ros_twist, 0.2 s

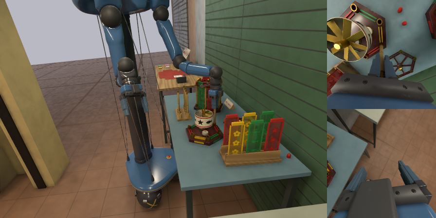R 424 -427 1097, 44 -27 -85, -18 -96 22, 94. L 557 110 933, 0 0 -100, 3 100 0, 13. Base. Camera 1017 -905 1447, -60 68 -42, 77 63 -9

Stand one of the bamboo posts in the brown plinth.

right_twist: {linear: {x: 0.000, y: 0.000, z: 0.000}, angular: {x: 0.00, y: 0.00, z: 0.00}}
right_gripper: {position: 0.094}
left_twist: {linear: {x: 0.000, y: 0.000, z: 0.000}, angular: {x: 0.01, y: -0.01, z: 0.00}}
left_gripper: {position: 0.028}
cmd_vel: {linear: {x: 0.000, y: 0.000}, angular: {z: 0.00}}
